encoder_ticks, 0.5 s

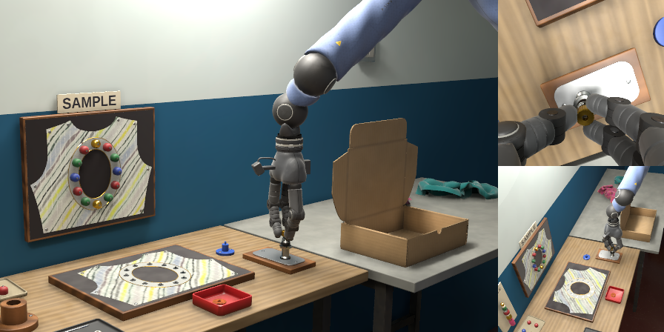R joints 136 2 -142 106 -33 34 -131, 724 41 85, 0 0 -100, 77 -64 0, 6, tips 0 -14 177, 15 15 180, -15 13 179. Torso joints 495. Camera 10 1419 526, 50 -84 -19, -86 -51 2
3601,2068,437,3250,1676,2431,561,6,0,-14,177,15,15,180,-15,13,179,495

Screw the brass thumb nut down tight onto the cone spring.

3540,2124,531,3234,1536,2405,1197,0,0,-1,172,15,2,174,-15,4,175,495
